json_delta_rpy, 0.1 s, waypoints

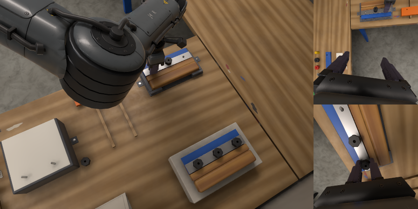R 423 -313 911, 0 0 -100, -20 -98 0, 26. L 529 -17 1107, 13 -40 -91, -96 18 -21, 94. Base. Camera 225 -660 1552, 21 30 -93, 89 -46 5

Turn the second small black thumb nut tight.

{"right": {"position": {"x": -0.4, "y": -0.1, "z": 1.0}, "rotation": {"roll": 0.0, "pitch": 0.0, "yaw": -14.4}, "grip": 0.00}, "left": {"position": {"x": 0.0, "y": 0.1, "z": 0.0}}, "base": {"forward": 0.2, "left": 0.1, "turn_left": 0.0}}
